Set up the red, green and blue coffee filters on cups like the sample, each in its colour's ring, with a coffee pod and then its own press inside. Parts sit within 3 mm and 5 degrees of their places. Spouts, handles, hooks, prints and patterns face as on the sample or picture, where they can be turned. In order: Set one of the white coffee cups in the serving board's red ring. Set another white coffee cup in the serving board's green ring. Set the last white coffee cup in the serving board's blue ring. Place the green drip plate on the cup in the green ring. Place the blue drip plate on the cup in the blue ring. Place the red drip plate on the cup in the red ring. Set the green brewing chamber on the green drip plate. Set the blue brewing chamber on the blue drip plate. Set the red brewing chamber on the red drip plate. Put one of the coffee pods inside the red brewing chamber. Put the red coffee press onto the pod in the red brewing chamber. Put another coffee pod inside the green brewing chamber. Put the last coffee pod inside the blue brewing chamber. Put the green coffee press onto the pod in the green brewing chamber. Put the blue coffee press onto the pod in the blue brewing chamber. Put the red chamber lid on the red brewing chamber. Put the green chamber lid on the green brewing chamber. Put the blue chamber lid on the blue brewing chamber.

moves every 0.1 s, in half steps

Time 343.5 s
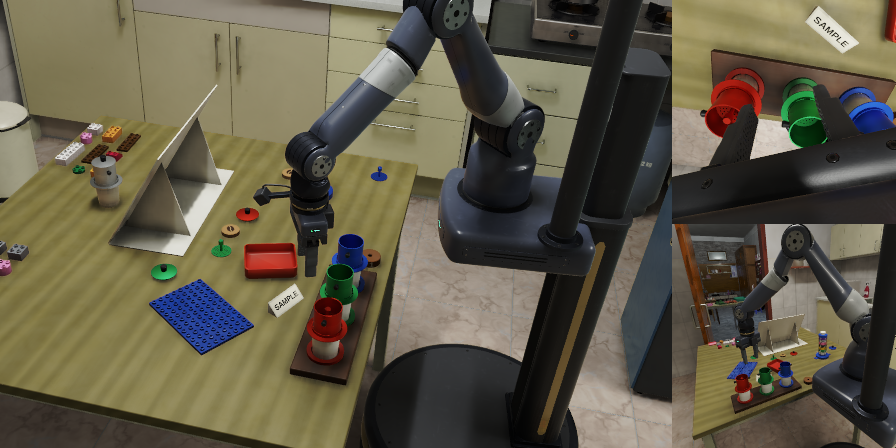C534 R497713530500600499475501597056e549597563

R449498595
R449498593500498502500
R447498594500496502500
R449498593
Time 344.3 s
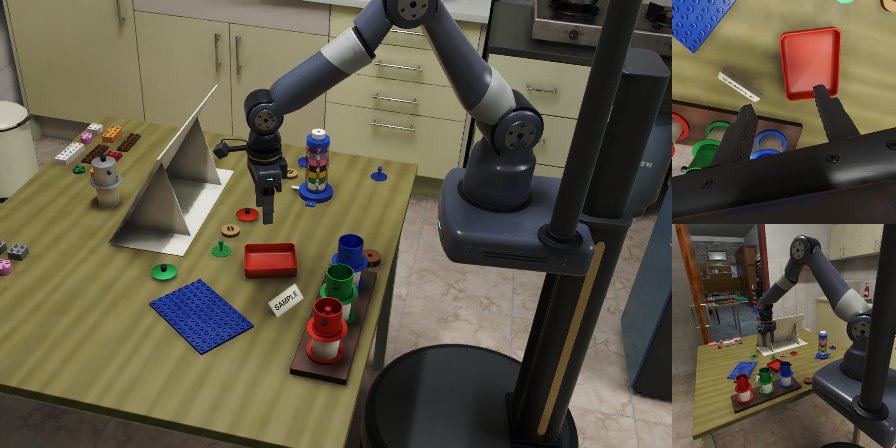C534 R473712571500600499470501595056e537601584

R449498593500496502500
R449502593
R448510591500496500500
R453526586
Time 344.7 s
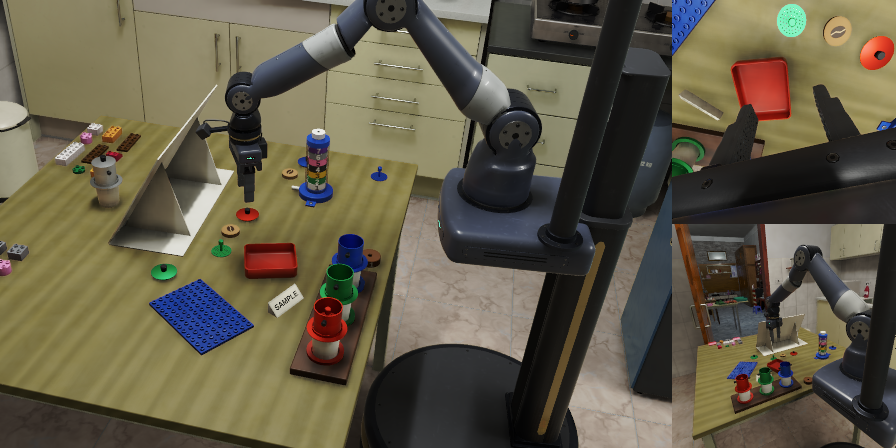C534 R461713592500600499468501595056e530607594

R456544581500498502500
R464564567502496502500
R473580553
R481592537500498502500
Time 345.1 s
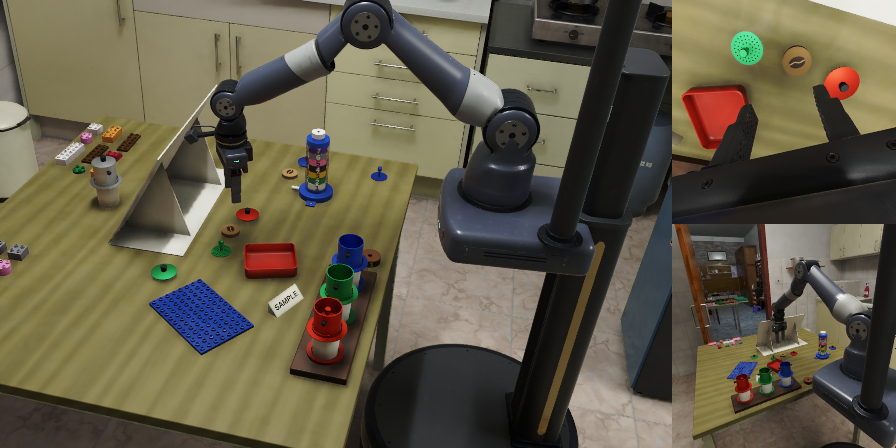C534 R453724606500600500465500594056e521620601

R489592523500498502500
R496574511500498502500
R499552504500498500500
R500524500
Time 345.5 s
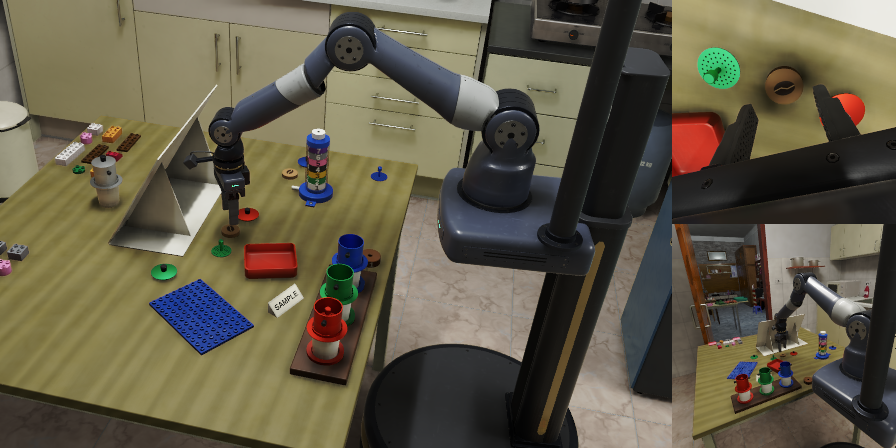C534 R450744610500600500464500593056e515632604

R502506500
hold
hold
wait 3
R502498498
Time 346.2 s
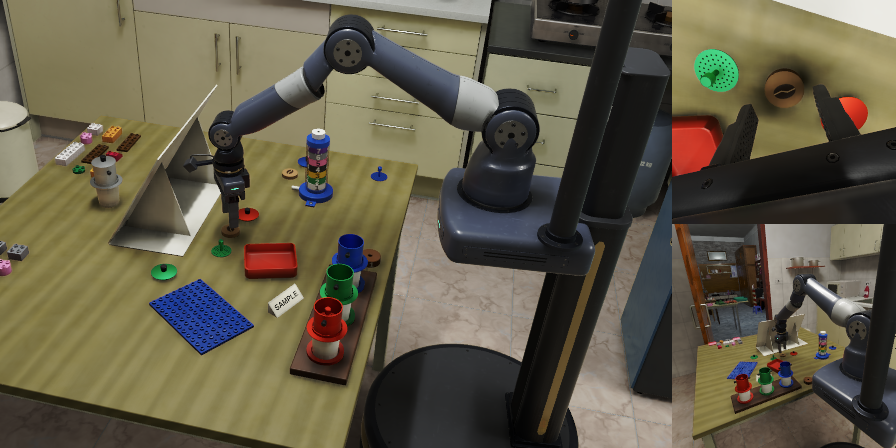C534 R450745610500600500464500593056e515632604

hold
hold
hold
R502512502
R502524502500502500500
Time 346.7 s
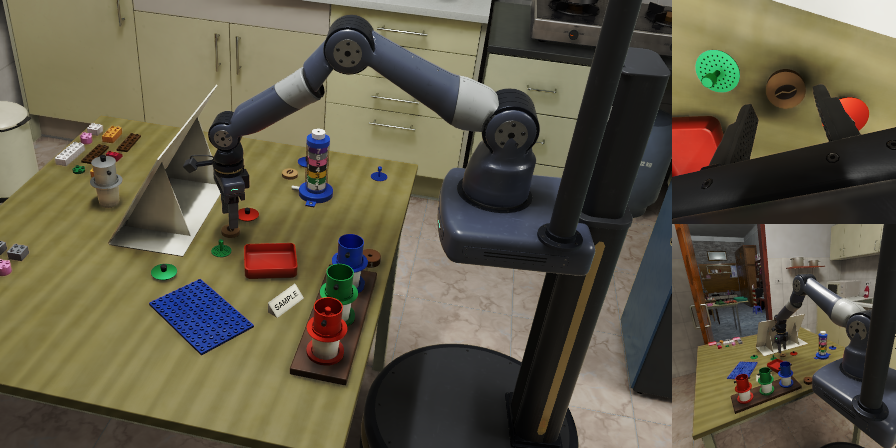C534 R450746610500600500464500593056e515633604

R502530502
R500530502500502502500
R502528502
R500518502
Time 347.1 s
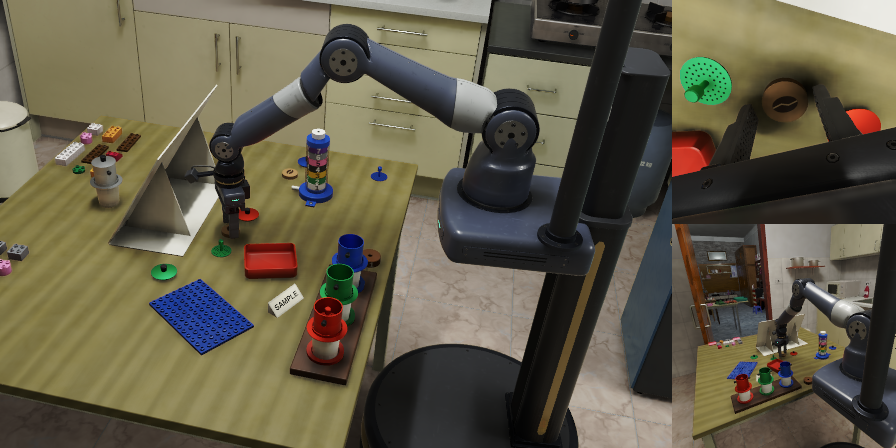C534 R450753610499600500465500594056e513638604

R502508502
hold
R502498500
hold
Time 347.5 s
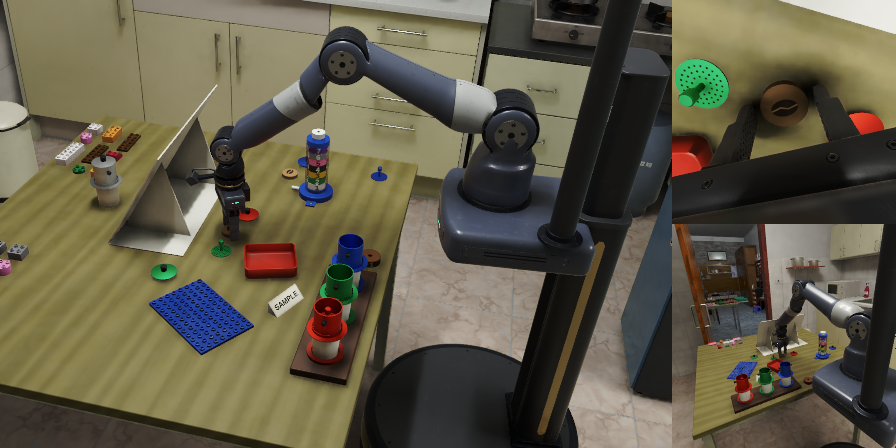C534 R450754610499600500465500594056e513638604

R500498500500502500497
R502498500500502500496
hold
R502498502500500500497
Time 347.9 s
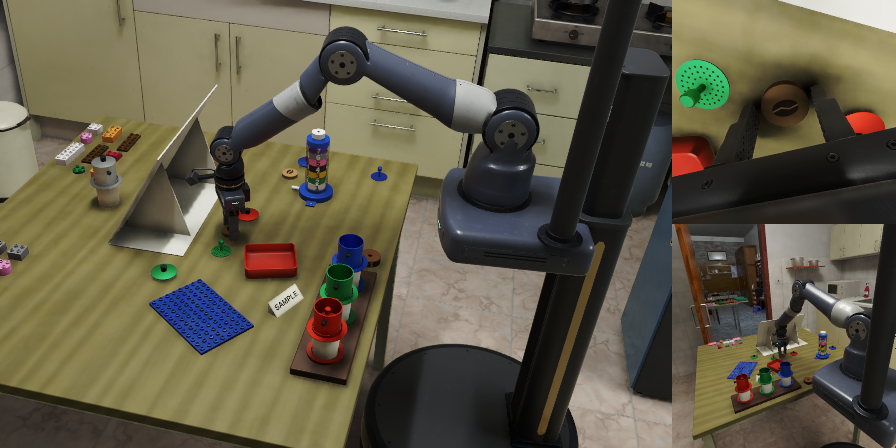C534 R451754610499600500466500594049e513638604

hold
R502498502500500500497
R502498500
R500498500500500500497
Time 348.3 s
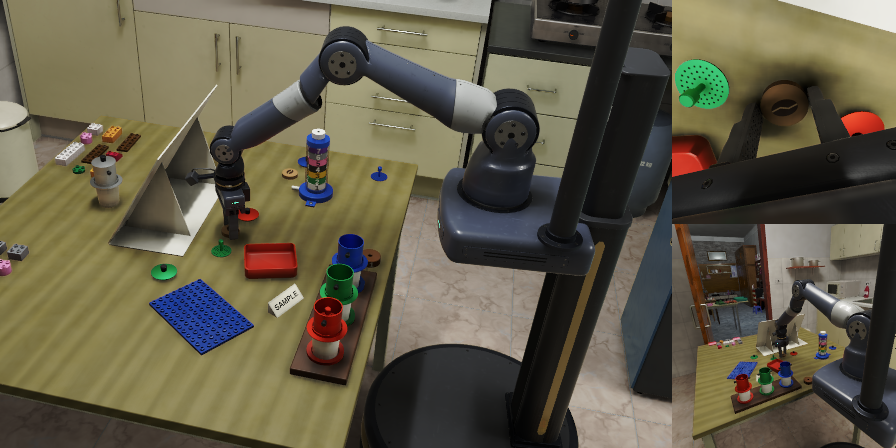C534 R450754610499600500466500594043e513638604

hold
R502500500500500500497
hold
hold
